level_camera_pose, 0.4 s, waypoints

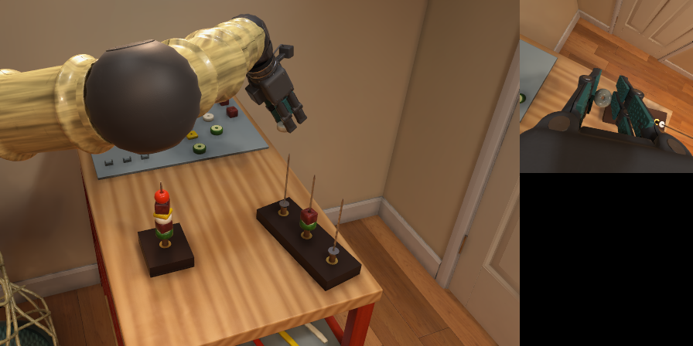R 93 584 1017, 43 86 29, 55 0 -83, 28. Base. Camera 803, 3 59 81, 100 -5 0
R523646504543586529555500417028 B500500500

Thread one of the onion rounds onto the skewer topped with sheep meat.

R536642466543586528555500416025
